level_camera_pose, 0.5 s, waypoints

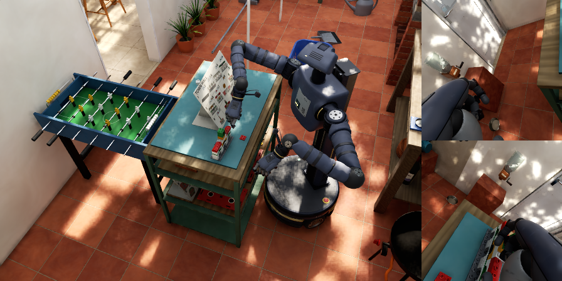R 42 1395 1312, -1 100 0, -43 -1 -90, 28, tips 16 17 108, 16 77 108, 7 43 74, -10 40 66, -22 39 59. L 165 1394 983, 0 100 0, 94 0 33, 35, tips 15 -12 111, 15 -81 112, 6 -43 74, -10 -40 66, -21 -39 59. Base. Camera 2437, -5 76 65, 100 7 0
R511849578499600500457499410028t500500500i500500500m500500500r500500500l500500500 L541849496500600500594500533035t500500500i500500500m500500500r500500500l500500500 B500500500

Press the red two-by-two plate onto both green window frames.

R520876583500600500457500410025t500502499i500499500r500500501l500500501 L541849496500600500594500533036m500500499r500500499
